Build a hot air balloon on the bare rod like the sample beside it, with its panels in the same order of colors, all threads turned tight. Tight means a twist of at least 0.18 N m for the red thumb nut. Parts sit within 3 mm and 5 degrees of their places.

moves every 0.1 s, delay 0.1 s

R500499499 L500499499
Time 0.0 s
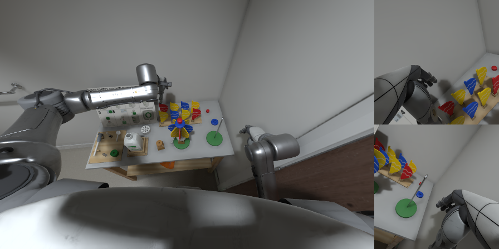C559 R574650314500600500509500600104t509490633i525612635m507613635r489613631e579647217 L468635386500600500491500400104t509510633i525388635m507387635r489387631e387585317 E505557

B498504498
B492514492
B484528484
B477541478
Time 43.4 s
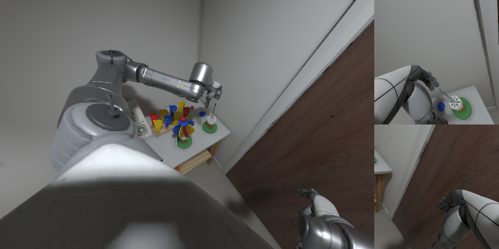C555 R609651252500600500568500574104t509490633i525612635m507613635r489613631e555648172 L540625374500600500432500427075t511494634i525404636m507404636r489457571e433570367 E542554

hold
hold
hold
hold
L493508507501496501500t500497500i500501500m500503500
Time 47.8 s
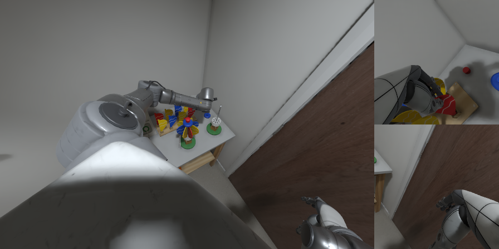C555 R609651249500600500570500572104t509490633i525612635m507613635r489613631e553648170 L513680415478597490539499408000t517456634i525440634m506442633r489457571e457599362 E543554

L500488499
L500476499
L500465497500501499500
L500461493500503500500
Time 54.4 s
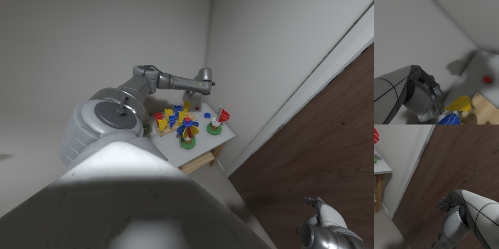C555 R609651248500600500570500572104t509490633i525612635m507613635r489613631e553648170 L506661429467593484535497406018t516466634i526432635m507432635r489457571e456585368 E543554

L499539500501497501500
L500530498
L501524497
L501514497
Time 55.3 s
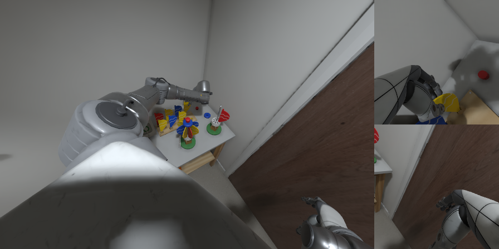C555 R609651248500600500570500572104t509490633i525612635m507613635r489613631e553648170 L505679430467593483539498408018t516466634i526432635m507432635r489457571e465597364 E543554

Lt501493500i500504500m500505499
Lt501492499i499504499m500505498
Lt501493499i499505499m500506498
Li499505499
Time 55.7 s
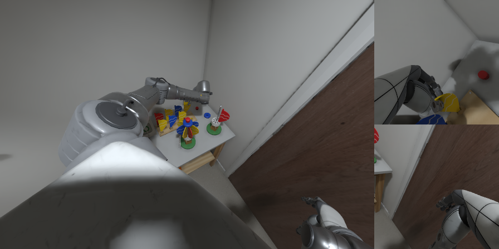C555 R609651248500600500570500572104t509490633i525612635m507613635r489613631e553648170 L505679430467593483539498408007t517460634i526435635m507437634r489457571e465597364 E543554

Lt501495499i499504499m500505499
Lt502492498i499505499m499505499
Lt502489497i499505499m499505498
Lt502487496m499506497
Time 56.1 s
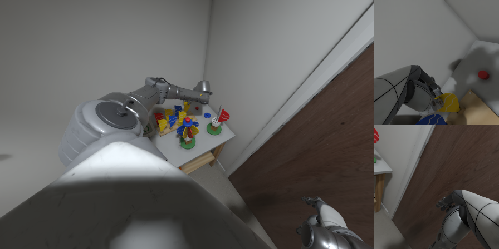C555 R609651248500600500570500572104t509490633i525612635m507613635r489613631e553648170 L505679430467593483539498408000t517457634i525439635m506441634r489457571e465597364 E543554

Lt503485495i499507497m500507496
Lt503485494
L500497499
L500488499
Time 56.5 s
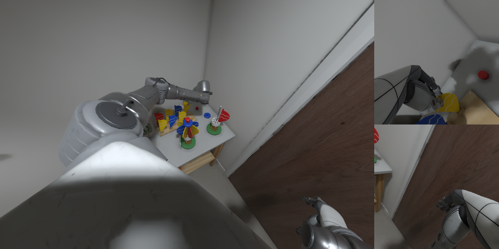C555 R609651248500600500570500572104t509490633i525612635m507613635r489613631e553648170 L505679430467593483539498408000t518456634i525439635m506442634r489457571e465596364 E543554

L500477499
L501467497500503500500
L502462495500506500500e483479509
L509462488500510500500e482478508
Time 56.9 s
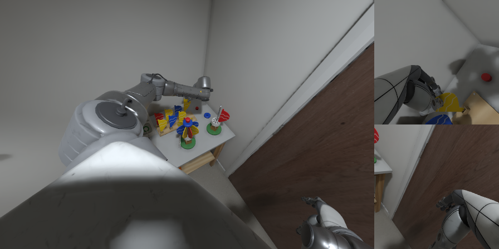C555 R609651248500600500570500572104t509490633i525612635m507613635r489613631e552648170 L505670430466593485537498407000t518456634i525439635m506441634r489457571e462593365 E543554

L517465479500515500500e483481506
L529473465499523500500e485486503
L537480455499529500500e489490502
L542484448499535499500e491493501
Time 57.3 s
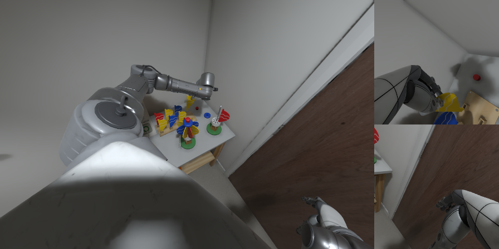C555 R609651248500600500570500572104t509490633i525612635m507613635r489613631e553648170 L513657420464593494512498401000t518456634i525439635m506441634r489457571e454585368 E543554

L543485446500538499500e492494501
L543485446499540499500e496492502
L542486447499540499500e498493502
L541485448499540499500e500493502
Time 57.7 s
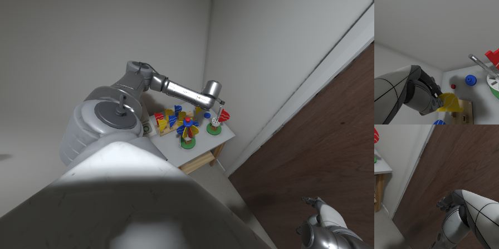C555 R609651249500600500570500572104t509490633i525612635m507613635r489613631e553648170 L530651400466593513460499408000t518456634i525439635m506441634r489457571e450582369 E543554

L541486448499541499500e503494502
L542485448499540500500e508494503
L543485447498538500500e513493504
L541485449498534499500e518494504
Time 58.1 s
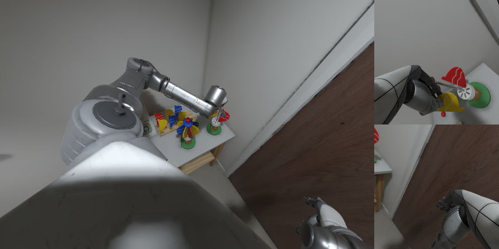C555 R609651249500600500570500572104t509490633i525612635m507613635r489613631e553648170 L545646383477593527421498438000t518456634i525439635m506441634r489457571e451579370 E543554

L537488455499529499500e520496503
L528495470499520499500
L519502487499513499500
L507511506499508500500
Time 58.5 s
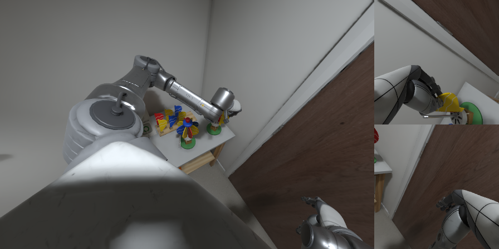C555 R609651249500600500570500572104t509490633i525612635m507613635r489613631e552648170 L560642365490594534403498476000t518456634i525439635m506441634r489457571e458577371 E543554

L498517519499506500500
L494518523499504499500
L494514520500502499500
L496508511
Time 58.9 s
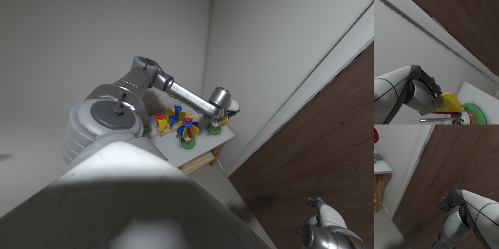C555 R609651248500600500570500572104t509490633i525612635m507613635r489613631e552648170 L561649372493594533401498483000t518456634i525439635m506441634r489457571e456578370 E543554

hold
L500499499
hold
hold
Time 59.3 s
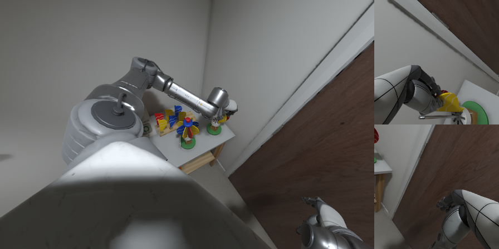C555 R609651249500600500570500572104t509490633i525612635m507613635r489613631e552648170 L560650374493594533401498484000t518456634i525439635m506441634r489457571e455579370 E543554

L499499503500502500500
L498500506501504501500
L497501507
L497502506
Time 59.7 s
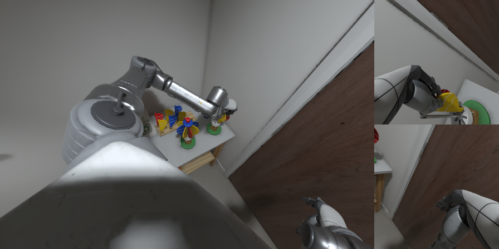C555 R609651249500600500570500572104t509490633i525612635m507613635r489613631e552648170 L560651376493594534401498487000t518456634i525439635m506441634r489457571e455578370 E543554

L498503503
L499503501
L500505499
L500507499
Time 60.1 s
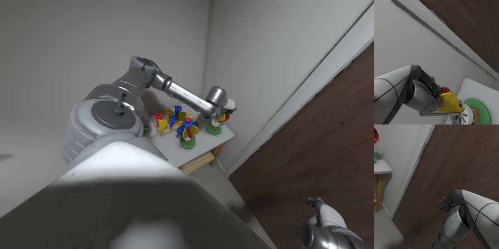C555 R609651249500600500570500572104t509490633i525612635m507613635r489613631e552648170 L559652378493594534401498487000t518456634i525439635m506441634r489457571e454578370 E543554

L500509498
L500510499
L499510499
L499509499
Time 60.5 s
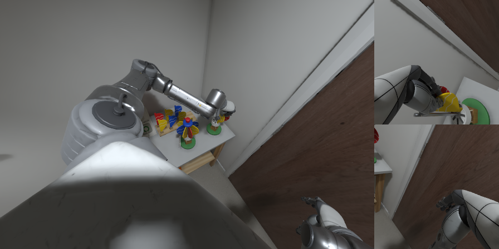C555 R609651249500600500570500572104t509490633i525612635m507613635r489613631e552648170 L559656378493594534401497487000t518456634i525439635m506441634r489457571e454581370 E543554

L500506498
L500503499
hold
hold
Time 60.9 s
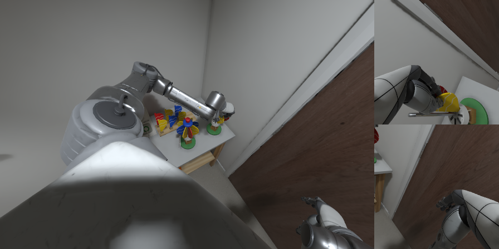C555 R609651249500600500570500572104t509490633i525612635m507613635r489613631e552648170 L559659378493594534401497487000t518456634i525439635m506441634r489457571e455583369 E543554

hold
L500498498t500499500i499503499m500502499
Lt500499500i500501500m500501500
L500497498t500501500i500499500m500499500
L500495498
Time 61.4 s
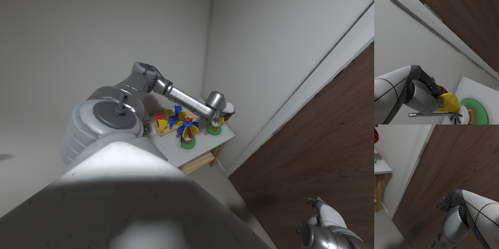C555 R609651249500600500570500572104t509490633i525612635m507613635r489613631e552648170 L559659378493594534401498487001t517457634i525439635m506441634r489457571e455583369 E543554

L500487496i500498500m500499500e502489504
L500479494t500500499m500499500
L501469492499498500500t499505500i500495500m500495500
L499464492499495500500t498510500i500494500m500492501
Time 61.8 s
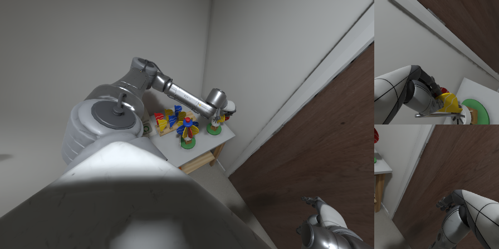C555 R609651249500600500570500572104t509490633i525612635m507613635r489613631e553648170 L559653376493594534401498487004t517458634i525437635m506439634r489457571e455579370 E543554

L492467497499491500500t499509500
L483478504499488500500t499505500
L469493517498481499500i500500501
L457505527497474499500i500501500
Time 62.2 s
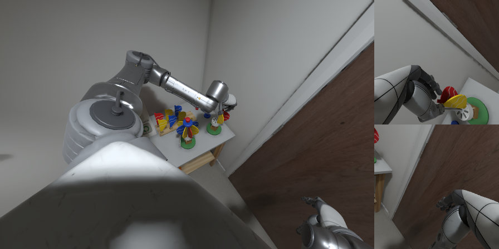C555 R609651249500600500570500572104t509490633i525612635m507613635r489613631e552648170 L555642377489594532404498473019t516467634i525431635m506432635r489457571e452573372 E543554

L449512534496467498500e472502494
L446515536496462497500e473503493
L446515536497459496500e478504493
L447515535498459496500e482506493
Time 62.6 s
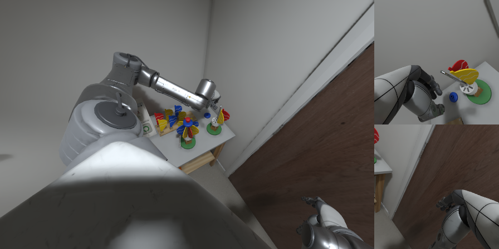C555 R609650249500600500570500572104t509490633i525612635m507613635r489613631e553648170 L534647390481597518427498432019t516467634i525432635m506432635r489457571e441574369 E543554

L448514535499459496500e486506494
L448514534499459496500e487506494
L446515535500459496500e488506494
L444515536501460496500e490506495
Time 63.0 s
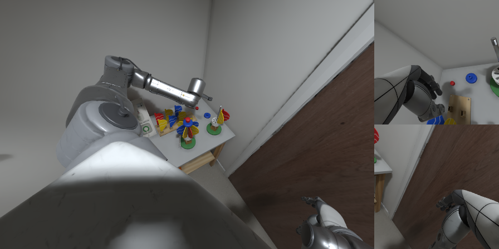C555 R609651249500600500570500572104t509490633i525612635m507613635r489613631e553648170 L516653403481598505469499405019t516467634i525432635m506432635r489457571e433575366 E543554

L446516534501463496500e492508495
L452518530501468497500e496509496
L464526522502475498500e502516496
L477534514502481498500e508521497
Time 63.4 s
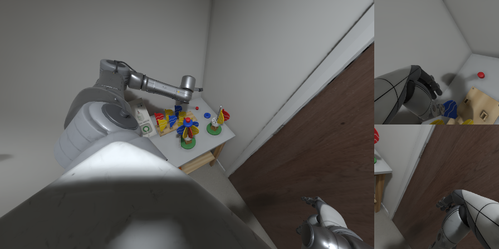C555 R609651249500600500570500572104t509490633i525612635m507613635r489613631e553648170 L493661419487599496525499403019t516467634i525432635m506432635r489457571e428577364 E543554

L489537506501488499500
L496534501501494500500
L500529499
L500524498
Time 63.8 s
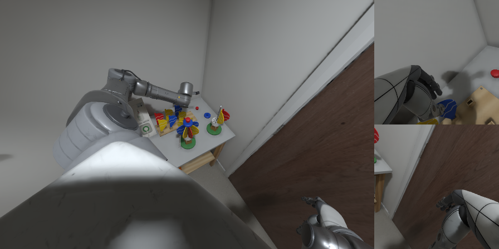C555 R609651248500600500570500572104t509490633i525612635m507613635r489613631e553648170 L489674421489599494539499408019t516467634i525432635m506432635r489457571e432586362 E543554

L500514498
hold
hold
hold
Lt501494500i501504500m500505499
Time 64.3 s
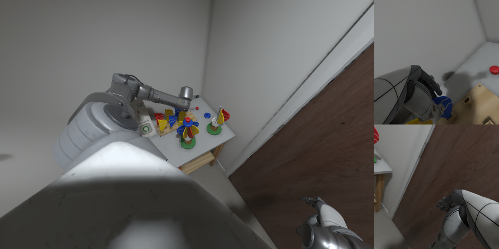C555 R609651248500600500570500572104t509490633i525612635m507613635r489613631e553648170 L489681421489599495539500408019t516467634i525432635m506432635r489457571e434590361 E543554

hold
Lt501493500
Lt501492499i499504499m500505499
Lt501492499i499504499m500505499
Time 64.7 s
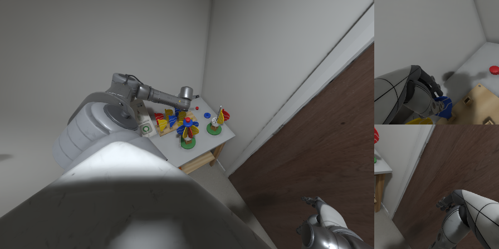C555 R609651249500600500570500572104t509490633i525612635m507613635r489613631e553648170 L489681421489599495539500408008t517460634i526436635m506437634r489457571e434590361 E543554

Li499504499m500505499
Lt501495499i499504500m500505499
Lt501492498m500505499
Lt502490497m500506498
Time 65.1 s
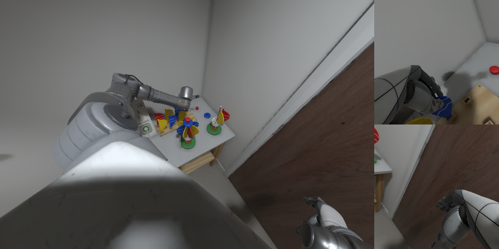C555 R609651249500600500570500572104t509490633i525612635m507613635r489613631e553648170 L489681421489599495539500408001t517457634i525439635m506441634r489457571e433590361 E543554

Lt503487496i499507498m500507497
Lt503486495m499507496
Lt503485494
L500497499
L500489499
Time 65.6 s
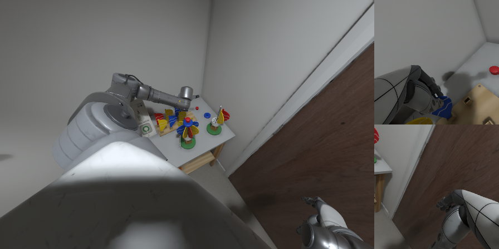C555 R609651249500600500570500572104t509490633i525612635m507613635r489613631e553648170 L489680421489599495539500408000t517456634i525440635m506441634r489457571e433590361 E543554

L500478499
L501468498500503500500
L504463498500508500500
L514463500500515500500e493474506
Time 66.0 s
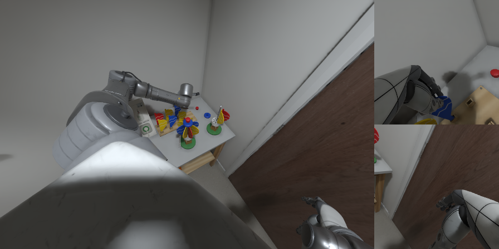C555 R609651248500600500570500572104t509490633i525612635m507613635r489613631e553648170 L489673421489599496538500407000t518456634i525439636m506441634r489457571e431586362 E543554

L526466502500522500500
L540474502500530499500
L548482499500535499500
L549486491500538499500
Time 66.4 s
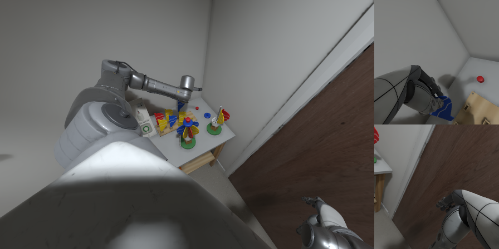C555 R610651249500600500570500572104t509490633i525612635m507613635r489613631e553648170 L499660422488599499509500400000t518456634i525439636m506441634r489457571e430578365 E543554

L545487482500540499500
L539487475500540499500e499486503
L535487471499540499500
L532487470499540499500
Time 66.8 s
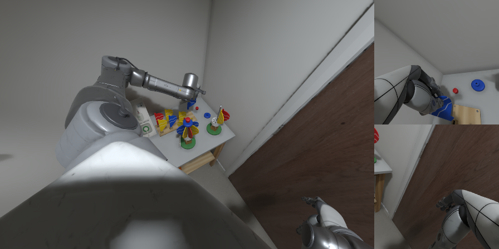C555 R609651248500600500570500572104t509490633i525612635m507613635r489613631e553648170 L517655417489599505456500410000t518456634i525439636m506441634r489457571e430574366 E543554

L530488468499540498500
L528489467499540498500
L527488465499540499500
L526488463499540499500
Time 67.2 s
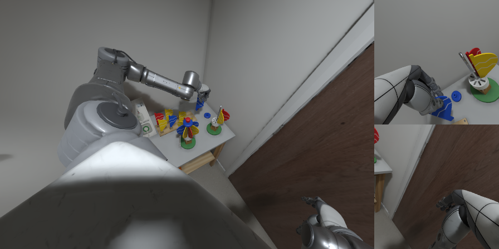C555 R609651249500600500570500572104t509490633i525612635m507613635r489613631e553648170 L528651406494599509419500442000t518456634i525439636m506441634r489457571e430567367 E543554

L524487460499540499500
Re501500502 L520487457499540500500e527459511
Re501500502 L516487453498540500500e532456510
L509488450498537500500e528464507
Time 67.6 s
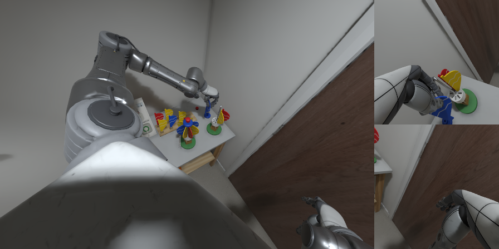C555 R609651248500600500570500572104t509490633i525612635m507613635r489613631e553648170 L539646389500599511400500502000t518456634i525439636m506441634r489457571e437555370 E543554

L504491448499534500500
L502497457499527501500
L504504473499518501500
L509512495499512501500
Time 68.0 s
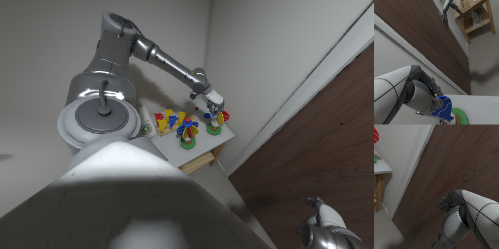C555 R609651249500600500570500572104t509490633i525612635m507613635r489613631e552648170 L541644371505599509412500547000t518456634i525439636m506441634r489457571e444546372 E543554

L512517510499509501500
L513517517
L510514516
L505508509500500500500
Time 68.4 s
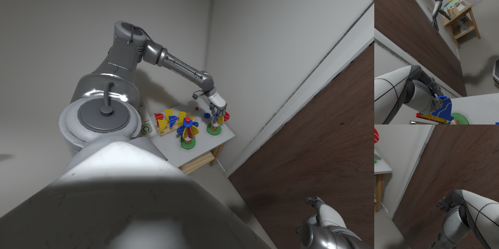C555 R609651249500600500570500572104t509490633i525612635m507613635r489613631e552648170 L545649371505600507418500558000t518456634i525439636m506441634r489457571e451553374 E543554

hold
hold
hold
L502500504499502500500
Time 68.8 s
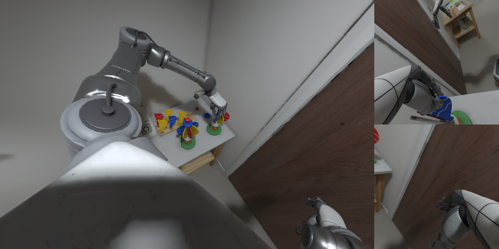C555 R609651248500600500570500572104t509490633i525612635m507613635r489613631e552648170 L547652375505600507419501558000t518456634i525439636m506441634r489457571e453555374 E543554

L504500507498503499500
L505501507498503499500
L503501505499501499500
L501502502
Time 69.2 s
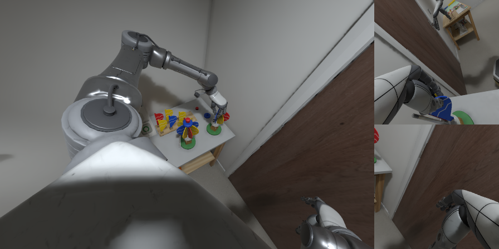C555 R609651249500600500570500572104t509490633i525612635m507613635r489613631e552648170 L548652377506600505420502560000t518456634i525439636m506441634r489457571e454558374 E543554

L500502499e506501501
L500504498
L500506498
L500509499
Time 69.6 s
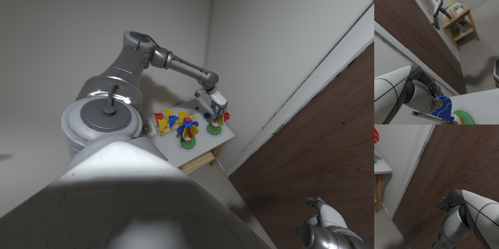C555 R609650248500600500570500572104t509490633i525612635m507613635r489613631e553648170 L549653378507600504421503561000t518456634i525439636m506441634r489457571e455558374 E543554

L500511499
L500511499
L500508499
L500505498
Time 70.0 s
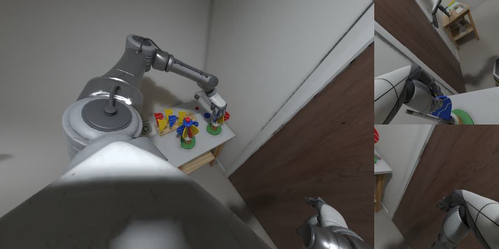C555 R609650248500600500570500572104t509490633i525612635m507613635r489613631e553648170 L549658378507600504421503561000t518456634i525439636m506441634r489457571e456561373 E543554

L500503498
hold
hold
hold
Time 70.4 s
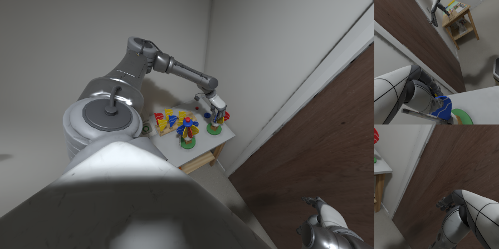C555 R609650248500600500570500572104t509490633i525612635m507613635r489613631e553648170 L549660378507600504421503561000t518456634i525439636m506441634r489457571e457563373 E543554

L499498499t500499500i499503499m500503499
L499497499t500499500i500501500m500501500
L500496498t500500499i500499500m500499500
L500494498t500499499
L500488498t500500499i500498500m500499500
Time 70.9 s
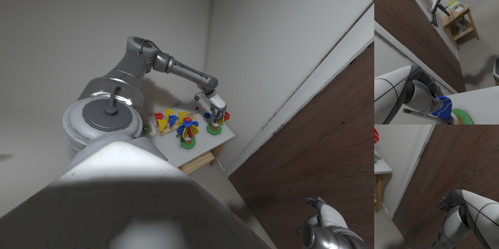C555 R609650248500600500570500572104t509490633i525612635m507613635r489613631e553648170 L549659378507600504421503561002t517458634i525439636m506440634r489457571e456562373 E543554

L499480498t500501500m500499500
L497469498500497500500t499505500i500495500m500494500e494477501
L494463498500493500500t499509500i500494499m500492500e487470500
L486466499501487500500i500495500m501493501
